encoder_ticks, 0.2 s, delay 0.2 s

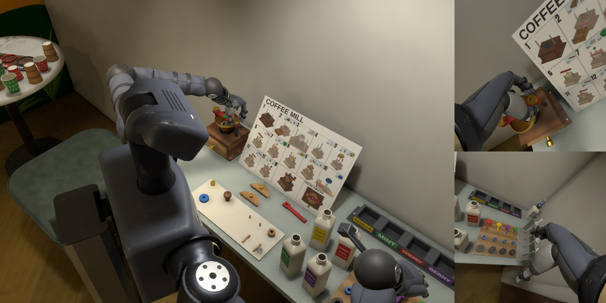R joints 77 85 -60 131 -106 78 -133, 440 -329 1140, 0 0 -100, 100 0 0, 96, tips 15 -12 123, 21 106 124, 4 106 125, -13 107 122, -28 104 102. L joints 73 91 -91 103 60 -43 45, 479 525 967, -1 -1 -100, -95 -31 1, 28, tips 15 -25 125, 24 -69 126, 7 -69 125, -10 -40 66, -22 -40 58. Torso joints 758. Base. Camera -23 -544 1939, 28 66 -70, 91 -41 -1
2924,3012,1370,3540,841,2938,534,96,15,-12,123,21,106,124,4,106,125,-13,107,122,-28,104,102,2884,3084,1015,3224,2733,1553,2561,28,15,-25,125,24,-69,126,7,-69,125,-10,-40,66,-22,-40,58,758,0,0,2048

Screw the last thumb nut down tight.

2924,3011,1371,3539,841,2939,534,96,15,-12,123,21,106,124,4,106,125,-13,107,122,-28,104,102,2901,2975,1021,3243,2570,1182,3135,28,15,-26,125,24,-69,126,7,-69,125,-10,-40,66,-21,-39,59,757,0,0,2048
